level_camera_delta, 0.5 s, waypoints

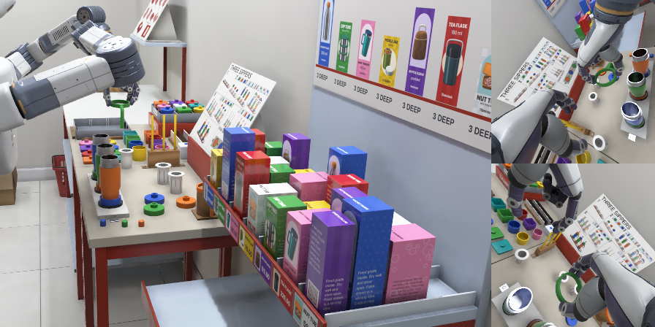R -366 348 1716, 0 100 0, 77 0 64, 54, tips 16 12 124, 24 80 125, 6 81 125, -10 43 56, -22 42 51. L -405 309 1853, 0 100 0, -93 0 37, 58, tips 15 -10 125, 24 -83 125, 6 -83 126, -10 -40 66, -21 -39 60. Base. Camera 1471, 1 29 96, 100 -5 0

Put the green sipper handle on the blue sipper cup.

R434577523500499500485t500521497i499490499m500489498r500500501l501500500 L500500500500500500499t500500500i500500500m500500500r500500500l501500500
